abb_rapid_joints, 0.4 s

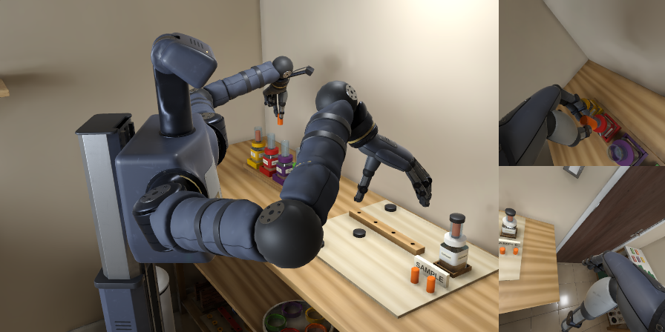R joints 110 45 -76 116 -100 97 -111, 486 -148 389, 0 0 -100, 100 0 0, 96, tips 15 -12 123, 21 106 124, 4 106 125, -13 107 122, -28 104 102. L joints 95 107 -81 83 50 -97 76, 240 794 263, 0 0 -100, 31 -95 0, 13, tips 15 -32 125, 24 -61 126, 6 -60 125, -10 -42 59, -22 -41 53. Torso joints 669. Base. Camera 323 -1098 857, -10 92 -39, 99 9 -5
T_ROB_R: MoveAbsJ [110.1,44.9,-75.7,116.1,-99.7,97.1,-110.9], vmax, fine, tool0;
T_ROB_R: g_MoveTo 96.0;
T_ROB_R: Set_thumb [14.9,-12.0,123.1];
T_ROB_R: Set_index [21.1,105.6,124.2];
T_ROB_R: Set_middle [4.0,106.3,125.3];
T_ROB_R: Set_ring [-12.5,106.7,121.6];
T_ROB_R: Set_little [-28.1,104.4,102.2];
T_ROB_L: MoveAbsJ [94.9,107.0,-80.7,82.8,49.9,-96.9,76.2], vmax, fine, tool0;
T_ROB_L: g_MoveTo 13.0;
T_ROB_L: Set_thumb [14.7,-32.1,124.6];
T_ROB_L: Set_index [24.5,-60.6,125.7];
T_ROB_L: Set_middle [6.2,-59.7,124.9];
T_ROB_L: Set_ring [-10.3,-42.0,58.6];
T_ROB_L: Set_little [-21.7,-40.8,53.4];
Set_torso [668.9];
Set_base [0.0,0.0,0.0];

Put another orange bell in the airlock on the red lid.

T_ROB_R: MoveAbsJ [110.0,45.1,-75.8,116.2,-99.9,97.0,-110.9], vmax, fine, tool0;
T_ROB_L: MoveAbsJ [94.5,111.5,-86.6,79.9,51.1,-87.5,74.5], vmax, fine, tool0;
T_ROB_L: g_MoveTo 0.0;
T_ROB_L: Set_thumb [15.6,-38.4,123.2];
T_ROB_L: Set_index [22.8,-55.9,124.3];
T_ROB_L: Set_middle [6.1,-57.3,123.9];
T_ROB_L: Set_ring [-10.4,-42.1,58.4];
T_ROB_L: Set_little [-21.4,-40.7,53.6];
